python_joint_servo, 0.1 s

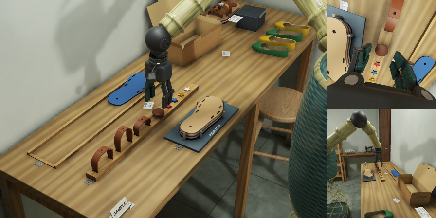R joints 129 29 41 110 -62 -56 -25, 696 -122 96, 0 1 -100, 99 -13 0, 60. Torso joints 558. Base. Camera 40 1175 1080, 36 -73 -58, -90 -44 0
arm.servo_j([2.253, 0.504, 0.715, 1.921, -1.084, -0.982, -0.438])
arm.gripper.move(0.060)
torso.move(0.558)
base.move(0.000, 0.000, 0.000)

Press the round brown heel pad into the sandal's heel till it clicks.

arm.servo_j([2.244, 0.497, 0.705, 1.923, -1.103, -0.964, -0.425])
base.move(0.000, 0.000, 0.001)
